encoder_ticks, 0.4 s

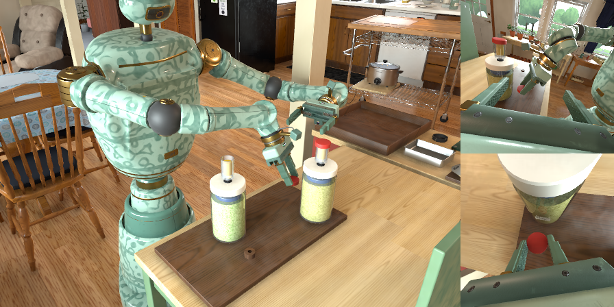R joints 93 -11 -99 65 -139 79 43, 566 144 99, 44 15 -89, 31 -95 -1, 40. L joints 43 52 -22 82 -77 97 -107, 517 273 215, 9 -97 -20, -100 -9 0, 110. Torso joints 290. Base. Camera 1130 -659 701, -63 61 -47, 70 71 -2
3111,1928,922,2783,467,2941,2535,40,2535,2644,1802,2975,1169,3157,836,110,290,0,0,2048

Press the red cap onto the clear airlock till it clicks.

3229,1998,985,2888,515,3052,2486,30,2535,2643,1802,2975,1168,3156,836,110,291,0,0,2048
